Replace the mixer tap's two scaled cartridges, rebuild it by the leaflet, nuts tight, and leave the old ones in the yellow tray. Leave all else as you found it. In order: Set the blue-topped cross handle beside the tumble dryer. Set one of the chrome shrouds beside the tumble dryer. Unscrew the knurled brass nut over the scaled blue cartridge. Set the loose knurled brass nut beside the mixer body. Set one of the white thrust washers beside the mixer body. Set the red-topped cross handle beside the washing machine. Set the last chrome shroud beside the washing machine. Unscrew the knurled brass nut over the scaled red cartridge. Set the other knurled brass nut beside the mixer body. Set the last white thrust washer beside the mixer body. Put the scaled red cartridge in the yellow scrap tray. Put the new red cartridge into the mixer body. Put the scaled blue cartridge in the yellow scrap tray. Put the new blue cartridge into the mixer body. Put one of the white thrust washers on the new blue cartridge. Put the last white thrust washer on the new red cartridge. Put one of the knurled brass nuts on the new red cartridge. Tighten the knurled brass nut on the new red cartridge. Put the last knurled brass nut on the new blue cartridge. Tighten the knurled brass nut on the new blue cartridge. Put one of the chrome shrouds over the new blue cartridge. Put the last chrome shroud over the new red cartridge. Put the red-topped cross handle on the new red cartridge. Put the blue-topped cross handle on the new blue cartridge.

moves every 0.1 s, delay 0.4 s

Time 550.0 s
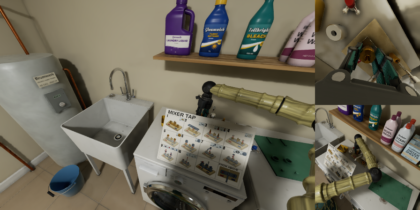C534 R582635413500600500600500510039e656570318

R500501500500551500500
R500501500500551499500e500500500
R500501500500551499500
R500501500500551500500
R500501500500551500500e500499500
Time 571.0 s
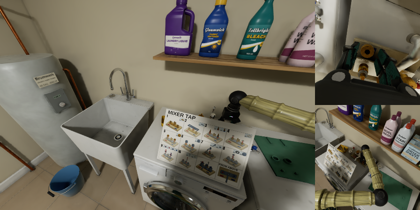C534 R613639385500600500406500535053e676574283

hold
hold
R500499500500501500477
hold
hold
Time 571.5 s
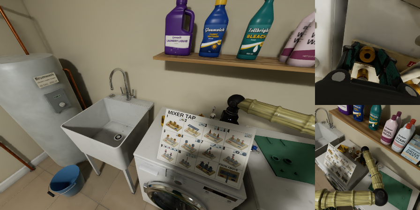C534 R613644385500600500406500535053e676575283

hold
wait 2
R499485500
R499471500500499500500
R499462500500495500500
R499461501500489500500
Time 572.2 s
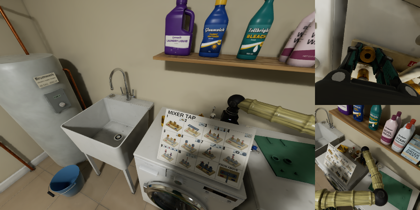C534 R613644385500600500407500536039e676575283

R500468504500476499500e498495504
R501479506500464499500e497498507
R501487507499458500500
R501490507499456500500
R501491507500455500500
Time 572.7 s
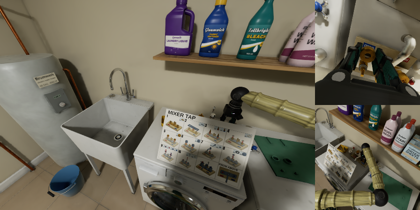C534 R613630386500600501404500528039e676573282

R501493507500455500500
R502494507500455500500
R502495507500455500500e498501505
R501495507500455500500
R501496507500455500500
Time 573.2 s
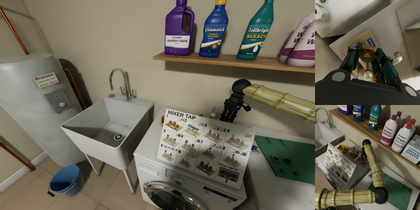C534 R614622390500600500415500447039e674570286

R501495507501455500500
R501496507501456500500
R502496507500455499500
R502497507500455499500e498500505
R501499507500455500500e498504506
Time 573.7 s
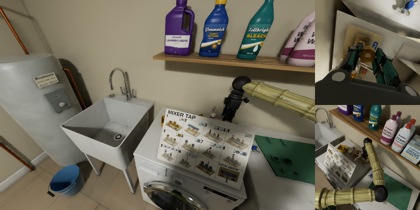C534 R615619393500600500476500403039e673569288

R501502507500457500500
R500507506500466500500
R500509503500476500500
R500506501500488500500
hold
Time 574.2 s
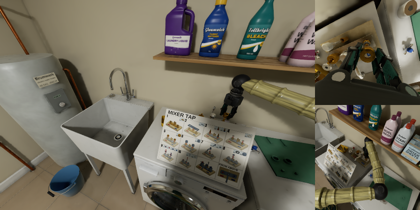C534 R617619397500600500556500417039e672570291

hold
R498499499500499500500
hold
hold
hold
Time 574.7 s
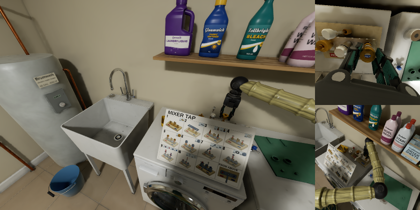C534 R617622399500600500583500444039e672570292

R500501500
R500504500
R499505499
R499504499
R499504499
R499504500
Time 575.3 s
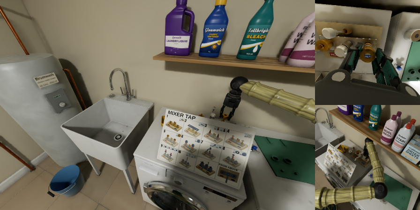C534 R617623399500600500583500444039e672570292

R499505500
R499505500
R500505499
R500504499
R499504500
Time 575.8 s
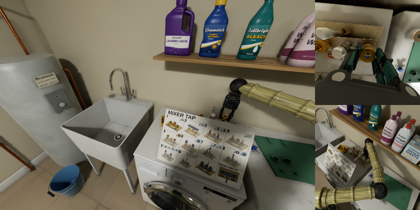C534 R617625399500600500583500444039e672571292

R499504500
R499504500
R499504499
R499504499
R499504500
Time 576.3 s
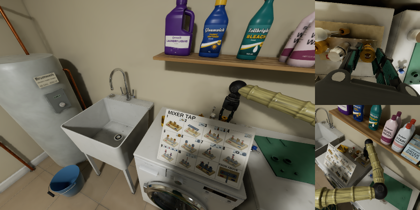C534 R617628399500600500583500444039e672571292

R499504500
R499504500
R499504499
R499504499
R500504500
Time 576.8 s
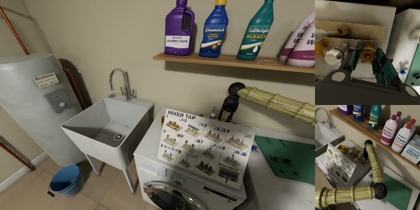C534 R617631399500600500583500444039e672572292

R500504500
R500505500
hold
hold
hold
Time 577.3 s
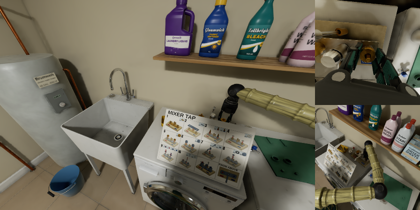C534 R617633399500600500583500444039e672572292

R500502499
R500500499
R500500499
R500501500
R500502500
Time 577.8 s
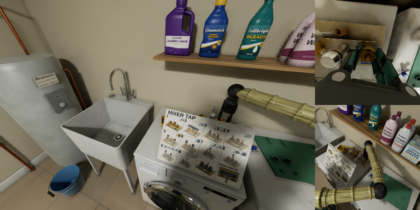C534 R617634399501600500583500444039e672572292

hold
hold
R499501500500521500500
R499501500500543500500e500502500
R499501500500551500500
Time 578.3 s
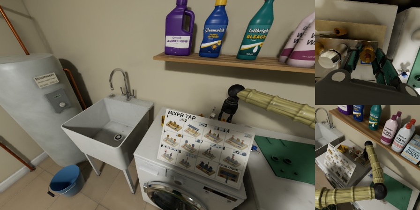C534 R617634399500600500583500445039e672572292

R500501500500551500500
R500501499500551499500e500502501
R500501499500551499500
R500501499500551500500
R500501499500551500500
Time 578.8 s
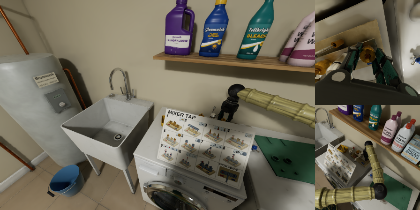C534 R617633399500600500538500408039e672571292

R500501499500551500500
R500501499500551499500e500501500
R500501499500551499500
R500501499500551499500
R500501499500551499500
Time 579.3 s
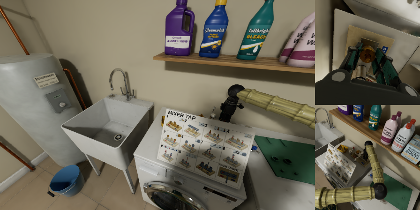C534 R617634399500600500455500411039e672572292

R500501499500552499500e500501500
R500501499500551499500
R500501499500551499500
R499501499500551499500e500500500
R499501499500551499500
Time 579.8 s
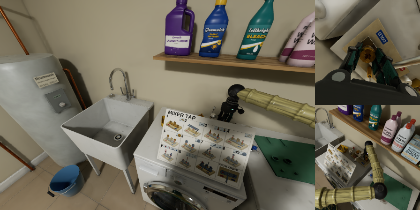C534 R617634399500600500401500485039e672571292

R499501499500551499500
R499501499500551500500e500500500
R499501499500550500500
R499501499500551500500
R499500499500551500500e500503501
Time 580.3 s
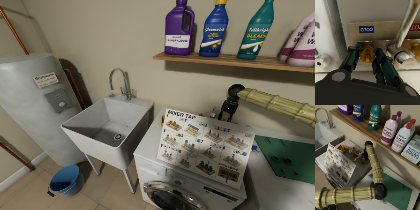C534 R617634399500600500438500579039e672571291

R499501499500551500500
R499501499500549500511
R499501499500534500500
hold
R499499500500502500500
